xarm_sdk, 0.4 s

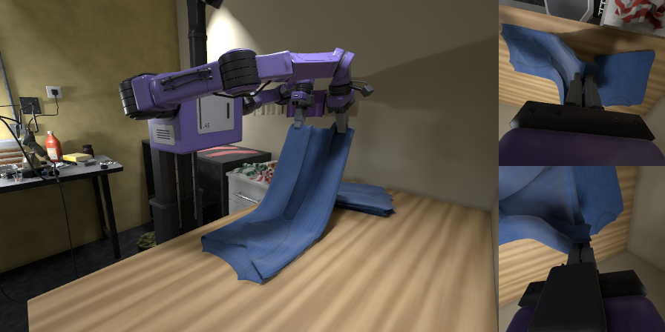R 530 204 1158, 8 36 -93, 21 91 37, 7. L 354 250 1156, -3 -13 -99, 22 97 -13, 9. Base. Camera 682 -632 1230, -52 81 -26, 84 54 1
right.set_servo_cartesian([529.6, 204.0, 1157.5, 158.2, 0.0, 167.2])
right.set_gripper_position(64)
left.set_servo_cartesian([354.3, 249.9, 1156.0, -172.3, 0.0, 167.2])
left.set_gripper_position(78)
base.move(0.0, 0.0, 0.0)

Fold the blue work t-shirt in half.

right.set_servo_cartesian([526.9, 194.3, 1157.0, 158.1, 0.0, 167.2])
right.set_gripper_position(38)
left.set_servo_cartesian([352.3, 240.0, 1155.3, -172.3, 0.0, 167.2])
left.set_gripper_position(61)
